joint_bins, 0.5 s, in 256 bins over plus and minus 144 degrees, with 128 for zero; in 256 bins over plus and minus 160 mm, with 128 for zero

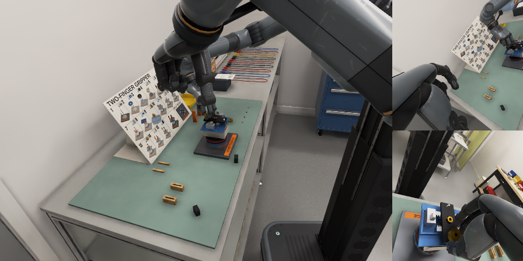R joints 41 47 -45 92 100 -91 -89, 487 -148 161, -2 3 -100, -67 74 4, 21, tips 17 26 123, 25 66 125, 6 61 125, -13 40 67. L joints 13 75 17 122 99 -87 -7, 482 317 463, 0 0 -100, -70 71 0, 32, tips 17 -13 109, 27 -79 110, 6 -44 75, -13 -40 67. Torso joints 837. Base. Camera 425 713 660, 11 -83 -55, -99 -7 -9

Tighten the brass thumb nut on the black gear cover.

124 131 131 133 127 135 137 8 129 136 126 128 123 127 128 128 126 128 128 124 128 128 128 128 128 128 128 84 128 128 128 128 128 128 128 128 128 128 128 128 128 128 128 128
